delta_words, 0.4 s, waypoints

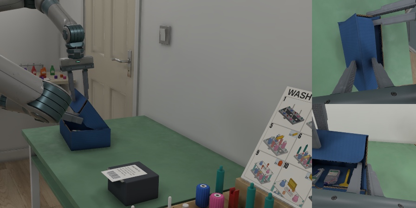R -281 417 1405, 85 36 38, 39 4 -92, 13. L -299 357 1526, 8 100 4, -90 9 -42, 43. Base. Camera 1298, 1 24 97, 100 -4 0

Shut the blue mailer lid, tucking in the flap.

R left 14 up 21 near 58 tipaway 0 L down 1 tipaway 0 close 4
